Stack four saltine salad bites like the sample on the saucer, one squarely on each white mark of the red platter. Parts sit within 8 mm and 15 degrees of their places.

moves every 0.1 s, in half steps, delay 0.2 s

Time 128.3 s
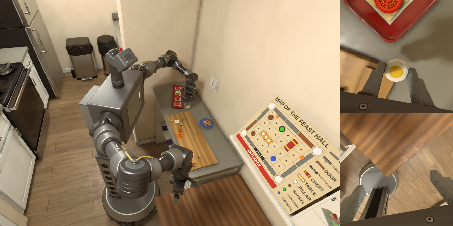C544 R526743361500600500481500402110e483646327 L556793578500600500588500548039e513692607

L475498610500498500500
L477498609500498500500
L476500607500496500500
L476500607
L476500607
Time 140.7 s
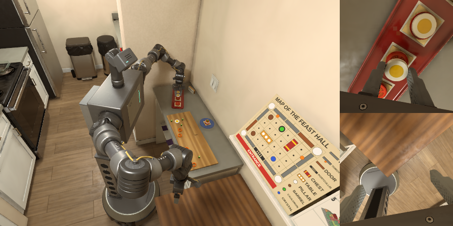C544 R526743361500600500481500402110e483646327 L536793617500600500596500529038e488686619

L500516500
L500530500
L500532500
L500524500
L500514500
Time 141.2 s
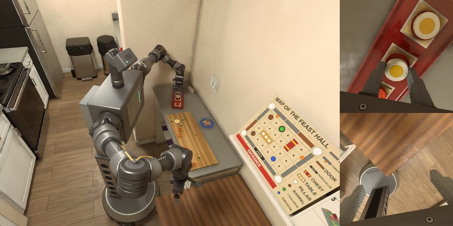C544 R526743361500600500481500402110e483646327 L537797617500600500596500529038e490687619

L500506500500500500510
L500500500500500500509
hold
hold
hold
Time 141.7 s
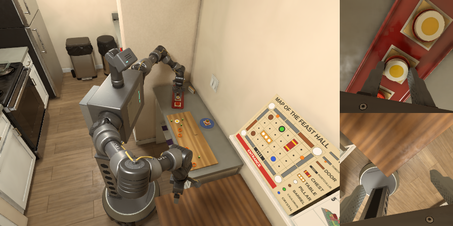C544 R526743361500600500481500402110e483646327 L537799617500600500596500529047e492688618

L500500500
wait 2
L500486500
L500474496
L499468474500498500500
L496472446500496500500
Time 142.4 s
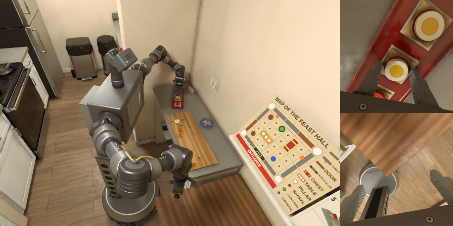C544 R526743361500600500481500402110e483646327 L537799617500600500596500529047e491688618

L496478418500496500500
L496486400500496500500
L495494392500496500500
L495498392498496501500
L493500393498496501500
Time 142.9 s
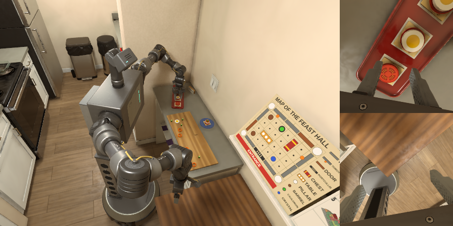C544 R525743361500600500481500402110e483646327 L536792601500600500595500531047e490686618

L495500393500494500500
L495500392500494500500e565510469
L494500390e570514462
L495500392498496501500e572516456
L494502394498494501500
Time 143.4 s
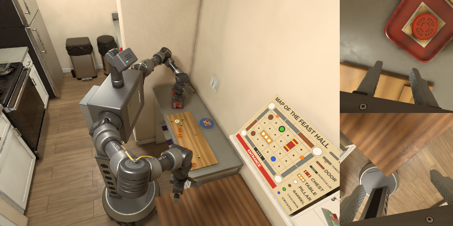C544 R526743361500600500481500402110e483646327 L534792573500600500593500536047e503689613

L496502400500494500500
L495504407500496500500
L495506425500496500500
L495504444500496500500
L497502470
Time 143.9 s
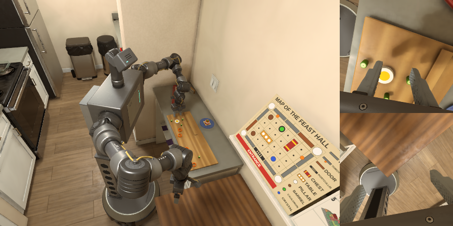C544 R526743361500600500481500402110e483646327 L533793546500600500592500539047e522695599

hold
hold
L501500502
L500502500
L500518500
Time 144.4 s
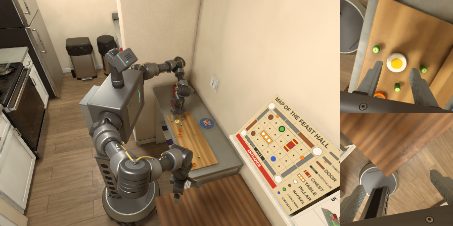C544 R526743361500600500481500402110e483646327 L532793539500600500591500541047e528697593

L500534500
L500536500
L500528500500500500497
L498518501500500500496
L500508500
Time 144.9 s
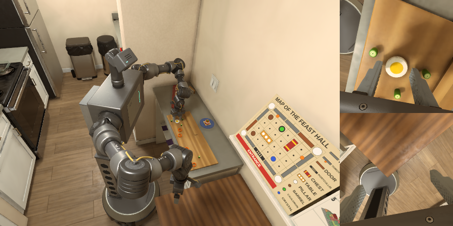C544 R526743361500600500481500402110e483646327 L533798539500600500591500541047e527701592

L500502500500500500497
hold
L500500500500500500497
hold
hold
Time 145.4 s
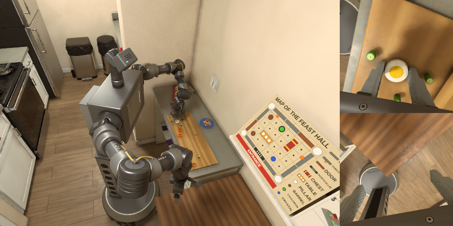C544 R526743361500600500481500402110e483646327 L533801539500600500591500541040e527702592

hold
L500486500
L500470504500500500496
L501466526500500500509
L502470555
L503478585e440462564
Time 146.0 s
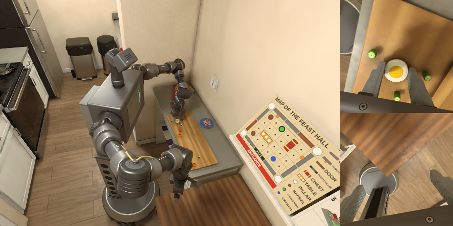C544 R526743361500600500481500402110e483646327 L533798539500600500591500541038e527700592

L505484607
L504492614
L505498613
L505500613
L506500610
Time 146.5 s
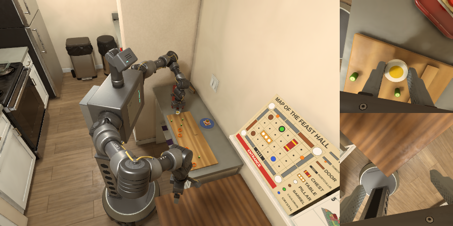C544 R526743361500600500481500402110e483646327 L534793561500600500591500541038e511692608

L506500604
L504500596
L504498578
L503498556
L501500530
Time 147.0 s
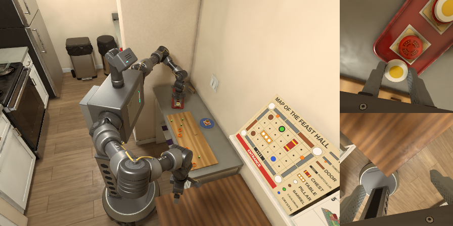C544 R526743361500600500481500402110e483646327 L535793589500600500591500541038e495688617

hold
hold
hold
L500516500
L500530500
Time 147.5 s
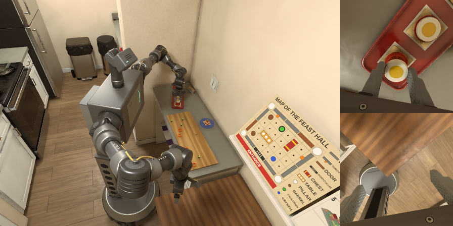C544 R526743361500600500481500402110e483646327 L536793597500600500591500541038e492687618

L500532500
L500522500
L500514500
L499506498500500500510
L499500498500500500509
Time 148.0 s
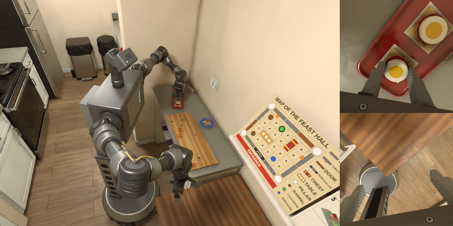C544 R526743361500600500481500402110e483646327 L536799597500600500591500541038e494689617

hold
hold
hold
hold
L500486500
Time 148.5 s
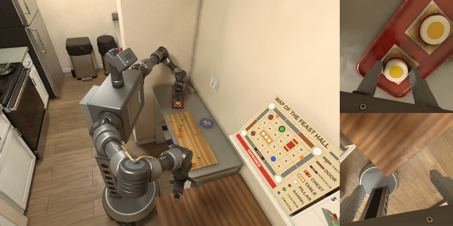C544 R526743361500600500481500402110e483646327 L536799596500600500591500541047e495689617

L500474496
L500470471
L499472443500502500492
L502478412500504500500
L503486392500506500500e555506476
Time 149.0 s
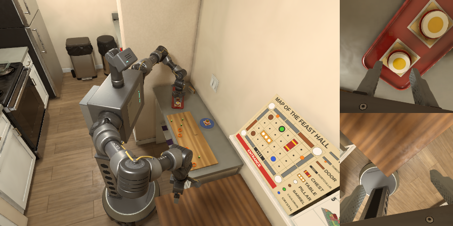C544 R526743361500600500481500402110e483646327 L536795593500600500591500541047e493688617

L504494383
L503498386500504500500
L500500385498504501500
L500500385498504501500
L500500385500504500500
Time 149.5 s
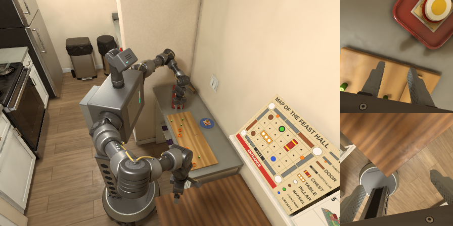C544 R526743361500600500481500402110e483646327 L536792564500600500593500537039e507690610

L502500384500504500500e590516419
L502500384500504500500
L502500384500504500500
L502500384500504500500
L502500384500506500500
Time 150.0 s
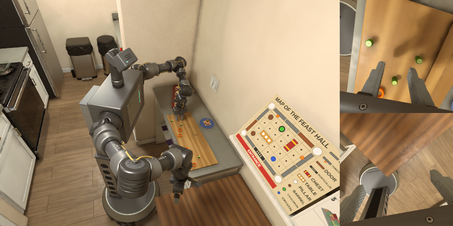C544 R526743361500600500481500402110e483646327 L536792534500600500594500534039e530696591

L502502393e563496386
L502504402498504501500e551488393
L499504420498504501500
L499504443500504500500
L499502470
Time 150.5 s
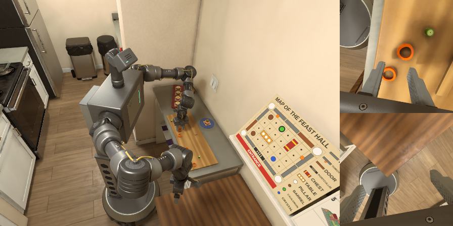C544 R526743361500600500481500402110e483646327 L537793506500600500595500530039e547698562

hold
hold
hold
hold
hold
